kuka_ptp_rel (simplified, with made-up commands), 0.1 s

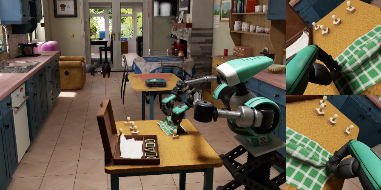R joints 73 115 -55 127 101 -46 11, 446 -388 70, 0 10 -99, 99 13 1, 0, tips 16 41 124, 24 47 124, 6 52 125, -10 43 56, -22 42 51. L joints 113 -5 -87 100 58 -94 103, 424 -198 70, 0 -11 -99, -100 4 -1, 0, tips 16 -39 124, 24 -51 126, 7 -51 124, -10 -43 56, -22 -42 51. Torso joints 121. Base. Camera 881 1632 714, -13 -96 -24, -99 13 0

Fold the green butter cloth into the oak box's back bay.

L: PTP_REL {A1 0.53, A2 0.84, A3 -0.40, A4 0.77, A5 0.50, A6 0.49, A7 0.25}
